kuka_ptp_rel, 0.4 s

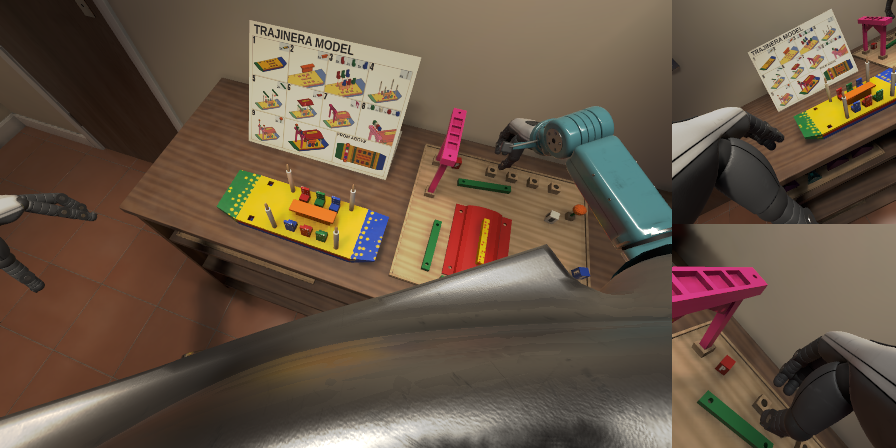R joints -7 42 12 96 27 -59 27, 408 -526 130, 2 -1 -100, 89 -46 3, 29, tips 15 25 124, 21 69 125, 4 69 125. L joints 2 53 8 112 83 -77 -12, 375 326 263, -16 -25 -96, -84 54 0, 96, tips 15 12 123, 21 -106 124, 4 -106 125. Torso joints 465. Base. Head -17 63. Camera 87 -19 681, 43 -13 -89, -30 -96 0

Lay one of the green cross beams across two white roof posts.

R: PTP_REL {A1 2.87, A2 -4.68, A3 -4.04, A4 -13.43, A5 -3.13, A6 12.06, A7 -2.80}
R: GRIP(29.1)
